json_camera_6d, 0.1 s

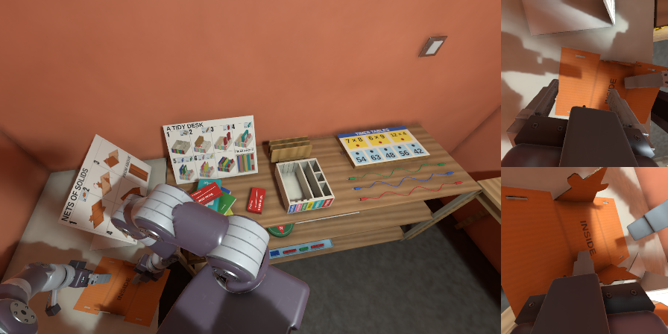R -434 426 850, -71 61 36, -71 -61 -35, 0. L -560 387 798, 9 41 91, 98 12 -15, 94. Base. Camera 951, 0 -62 -79
{"right": {"position": [-0.434, 0.426, 0.850], "rotation": [-0.010, 0.503, -0.864, -0.707, -0.615, -0.350], "gripper": 0.000}, "left": {"position": [-0.560, 0.387, 0.798], "rotation": [0.169, -0.905, 0.390, 0.982, 0.121, -0.146], "gripper": 0.094}, "base": [0.000, 0.000, 0.000]}

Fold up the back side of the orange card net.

{"right": {"position": [-0.434, 0.429, 0.854], "rotation": [-0.016, 0.504, -0.864, -0.713, -0.611, -0.344], "gripper": 0.000}, "left": {"position": [-0.575, 0.395, 0.832], "rotation": [0.163, -0.942, 0.295, 0.981, 0.122, -0.153], "gripper": 0.094}, "base": [0.000, 0.000, 0.000]}
